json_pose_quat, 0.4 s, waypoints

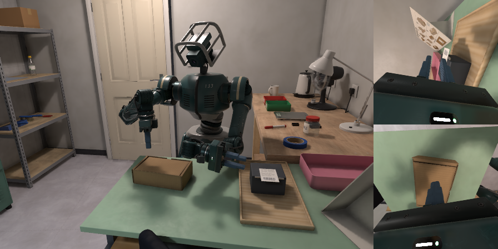R 527 -86 983, 8 4 -100, -92 -39 -9, 0. L 550 316 976, 2 99 -12, -6 -12 -99, 24. Base. Camera 1376 444 1393, -88 -36 -31, -37 93 -3
{"right": {"position": [0.527, -0.086, 0.983], "rotation": [0.041, -0.834, 0.550, -0.021], "gripper": 0.000}, "left": {"position": [0.550, 0.316, 0.976], "rotation": [0.664, -0.748, 0.026, 0.013], "gripper": 0.024}, "base": [0.000, 0.000, 0.000]}

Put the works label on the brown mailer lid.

{"left": {"position": [0.562, 0.349, 0.970], "rotation": [0.659, -0.745, -0.080, 0.072]}}
